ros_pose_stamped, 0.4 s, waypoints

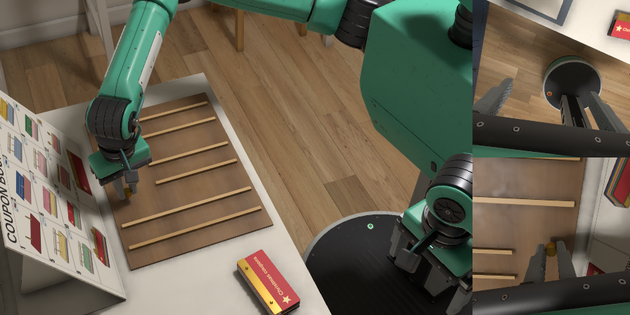R 653 -262 46, 0 -1 -100, 100 2 0, 17. L 401 279 233, 0 0 -100, 0 -100 0, 110. Base. Camera 905 539 1059, -36 -56 -75, -84 54 0
right_pose: {position: {x: 0.6532, y: -0.2619, z: 0.0455}, orientation: {x: 0.701, y: 0.713, z: -0.003, w: 0.001}}
right_gripper: {position: 0.0165}
left_pose: {position: {x: 0.4006, y: 0.2787, z: 0.2331}, orientation: {x: -1.000, y: 0.000, z: 0.001, w: 0.000}}
left_gripper: {position: 0.1100}
base: {forward: 0.0000, left: 0.0000, turn_left: 0.000}

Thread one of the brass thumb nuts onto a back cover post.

right_pose: {position: {x: 0.6294, y: -0.1755, z: 0.0647}, orientation: {x: 0.472, y: 0.881, z: -0.004, w: -0.002}}
right_gripper: {position: 0.0077}
left_pose: {position: {x: 0.4008, y: 0.2790, z: 0.2330}, orientation: {x: -1.000, y: 0.000, z: 0.001, w: 0.000}}
